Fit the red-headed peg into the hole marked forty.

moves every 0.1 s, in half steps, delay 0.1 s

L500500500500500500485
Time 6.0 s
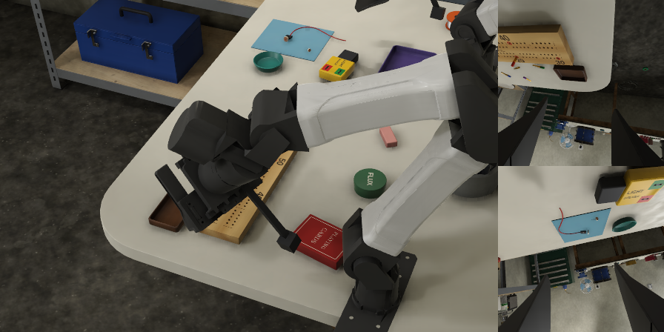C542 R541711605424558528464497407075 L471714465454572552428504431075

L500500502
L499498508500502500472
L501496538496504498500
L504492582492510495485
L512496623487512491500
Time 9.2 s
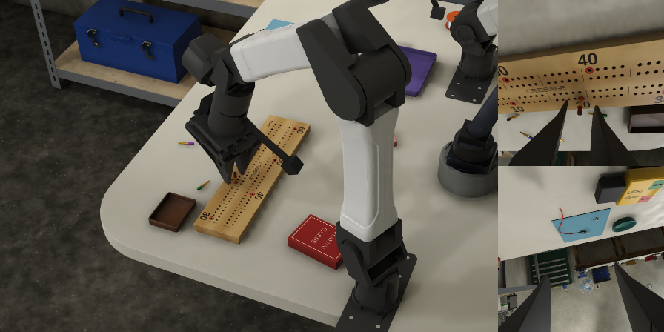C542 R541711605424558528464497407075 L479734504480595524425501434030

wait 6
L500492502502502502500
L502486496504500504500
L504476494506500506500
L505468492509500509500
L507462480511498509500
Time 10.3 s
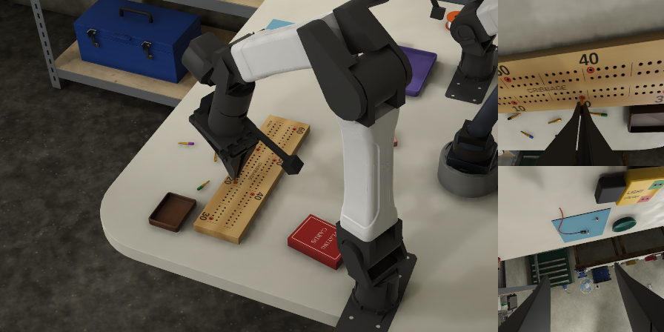C542 R541711605424558528464497407075 L479733504479595524425501434004

L510462469511496509500
L517472455509494509500
L522484447
L531504458500498500500
L536520476494504496500
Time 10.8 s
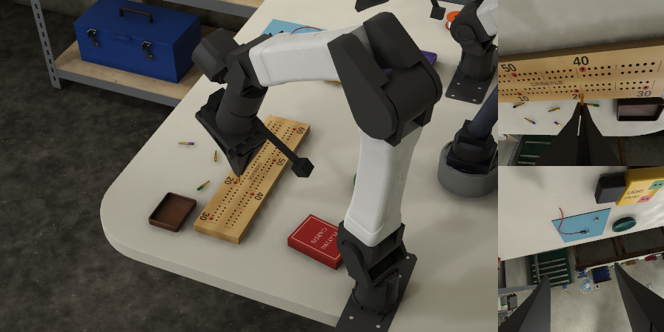C542 R541711605424558528464497407075 L481728498474592529427501432004

L531524490492506493500
L522518494
L516512495496504496500
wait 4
L517520491494504494500
L523528490491504491500
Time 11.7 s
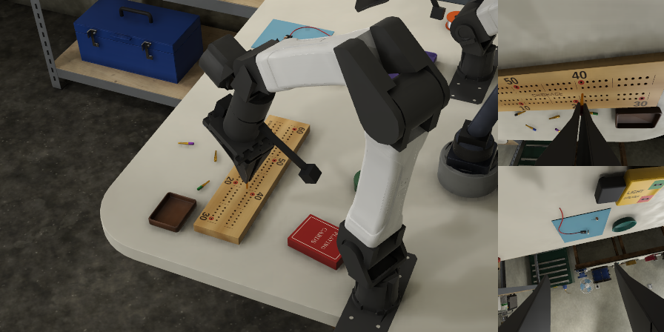C542 R541711605424558528464497407075 L484729497476593528425501433004

L525530490
hold
L519522491492504493500
L513518493
hold
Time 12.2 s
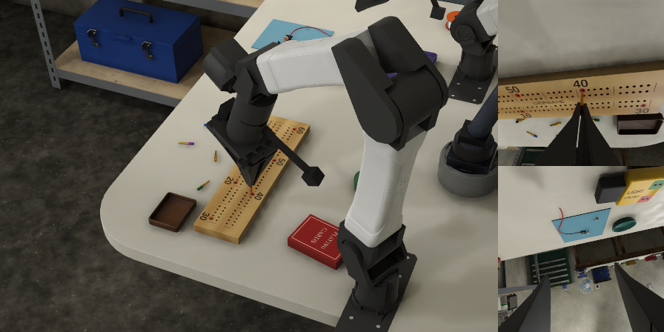C542 R541711605424558528464497407075 L486731497478594527425501434004

hold
L506516494
L502516496494500496500
L502518496
L500520498494500496500
L496516504494500496500
L493518508
L496524504492500493500
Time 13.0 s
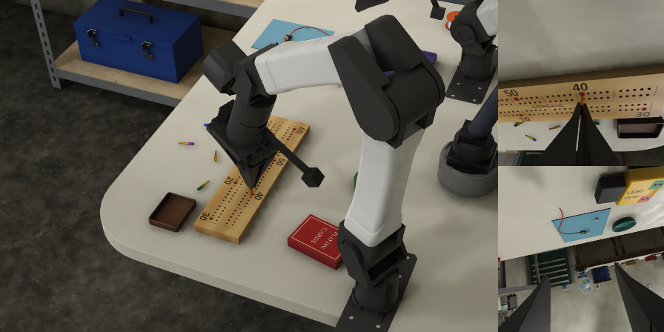C542 R541711605424558528464497407075 L486732496479594525425501434004

L498522500492500493500
L498514500496500496500
L498506502498500500500
L498504504500500500500
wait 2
L498504502500500500522
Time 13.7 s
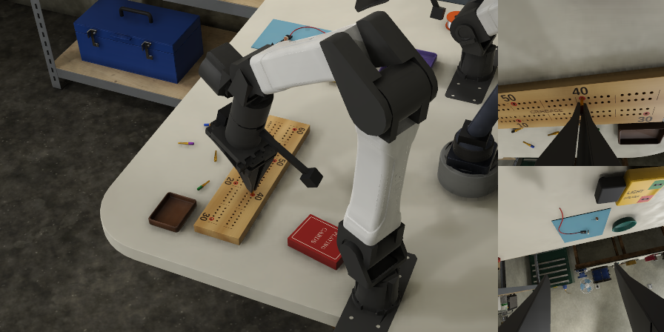C542 R541711605424558528464497407075 L486734496481595523425501434004

hold
hold
hold
L498494502500500500512
L502478498
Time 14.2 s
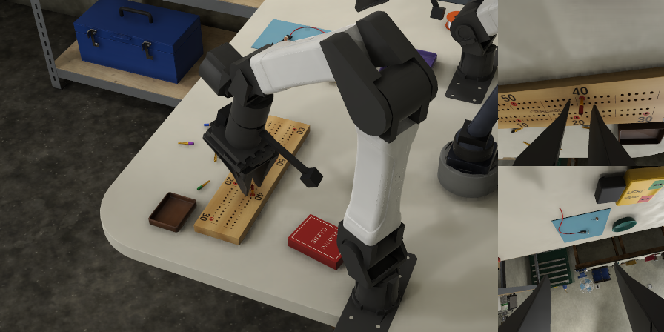C542 R541711605424558528464497407075 L486734496481595523425501434038

L504456496500500500518
L509428493
L509400493502500502519
L509382491
L513386485
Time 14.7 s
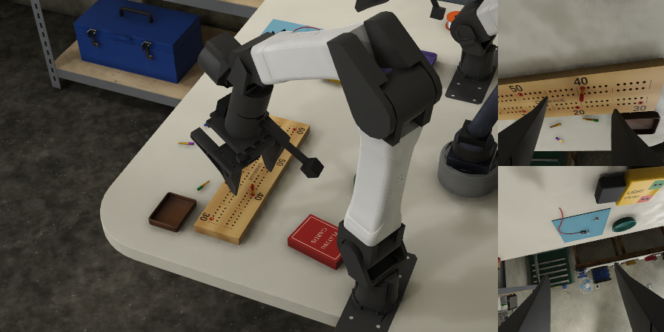C542 R541711605424558528464497407075 L486727496481595523425501434075

L517406479
L520434477
L520460477
hold
hold
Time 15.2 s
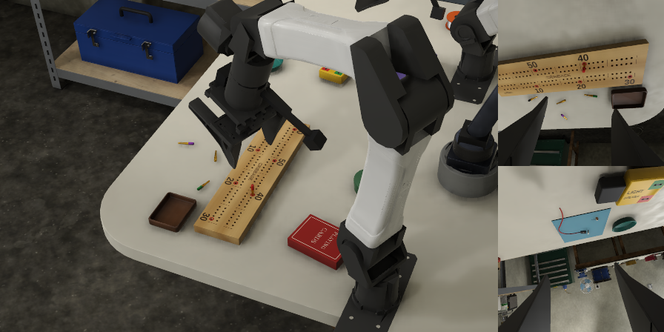C542 R541711605424558528464497407075 L487714495480595524425501434075

hold
hold
hold
hold
hold
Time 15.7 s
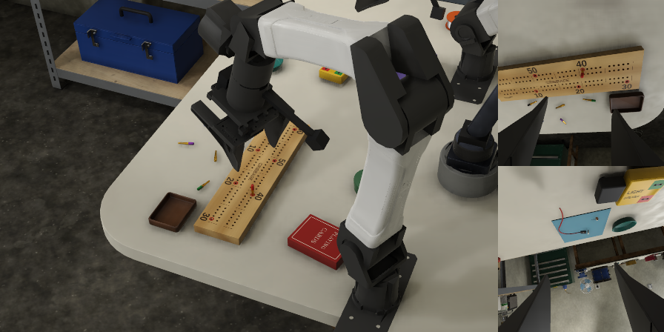C542 R541711605424558528464497407075 L488714494482596522425501434075

hold
hold
hold
hold
hold
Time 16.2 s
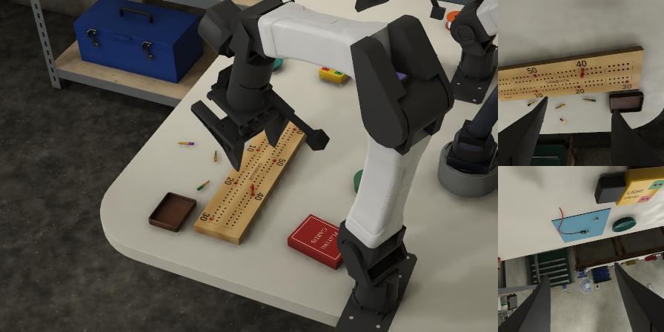C542 R541711605424558528464497407075 L488714494482596522425501434075

done
